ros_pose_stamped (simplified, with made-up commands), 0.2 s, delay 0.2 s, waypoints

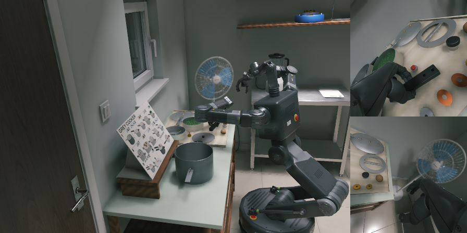R 459 -262 204, 0 0 -100, 99 -12 0, 63, tips 15 7 124, 24 86 125, 7 86 125, -10 41 65, -21 39 59. L 488 77 25, 0 0 -100, -97 -26 0, 26, tips 15 -25 125, 24 -65 126, 6 -66 126, -10 -40 66, -22 -39 60. Base. Camera -696 1638 911, 66 -65 -38, -72 -69 -7
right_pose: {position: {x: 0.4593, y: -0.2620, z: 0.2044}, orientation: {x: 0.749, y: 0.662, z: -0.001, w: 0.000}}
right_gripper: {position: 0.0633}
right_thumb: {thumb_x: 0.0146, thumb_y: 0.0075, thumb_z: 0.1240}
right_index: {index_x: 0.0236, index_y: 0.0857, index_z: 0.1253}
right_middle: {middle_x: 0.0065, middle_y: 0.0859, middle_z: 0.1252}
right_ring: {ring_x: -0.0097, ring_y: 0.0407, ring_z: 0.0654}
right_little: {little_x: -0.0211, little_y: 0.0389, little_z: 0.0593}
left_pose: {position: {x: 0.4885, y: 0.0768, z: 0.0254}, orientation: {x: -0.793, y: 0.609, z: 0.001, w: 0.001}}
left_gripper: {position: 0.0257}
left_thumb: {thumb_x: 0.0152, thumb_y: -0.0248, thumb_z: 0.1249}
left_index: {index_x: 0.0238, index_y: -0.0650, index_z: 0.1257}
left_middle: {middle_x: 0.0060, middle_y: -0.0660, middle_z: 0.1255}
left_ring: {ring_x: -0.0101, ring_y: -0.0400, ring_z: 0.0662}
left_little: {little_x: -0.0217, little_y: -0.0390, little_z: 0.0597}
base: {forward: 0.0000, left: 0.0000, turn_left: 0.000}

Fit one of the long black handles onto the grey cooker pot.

right_pose: {position: {x: 0.4591, y: -0.2615, z: 0.2044}, orientation: {x: 0.749, y: 0.662, z: -0.002, w: 0.000}}
right_gripper: {position: 0.0642}
right_thumb: {thumb_x: 0.0147, thumb_y: 0.0077, thumb_z: 0.1240}
right_index: {index_x: 0.0235, index_y: 0.0858, index_z: 0.1253}
right_middle: {middle_x: 0.0065, middle_y: 0.0863, middle_z: 0.1252}
right_ring: {ring_x: -0.0097, ring_y: 0.0407, ring_z: 0.0653}
right_little: {little_x: -0.0209, little_y: 0.0389, little_z: 0.0594}
left_pose: {position: {x: 0.4886, y: 0.0767, z: 0.0261}, orientation: {x: -0.793, y: 0.609, z: 0.000, w: 0.001}}
left_gripper: {position: 0.0079}
left_thumb: {thumb_x: 0.0173, thumb_y: -0.0469, thumb_z: 0.1180}
left_index: {index_x: 0.0228, index_y: -0.0561, index_z: 0.1223}
left_middle: {middle_x: 0.0061, middle_y: -0.0559, middle_z: 0.1215}
left_ring: {ring_x: -0.0102, ring_y: -0.0400, ring_z: 0.0632}
left_little: {little_x: -0.0207, little_y: -0.0390, little_z: 0.0577}
base: {forward: 0.0000, left: -0.0006, turn_left: 0.000}
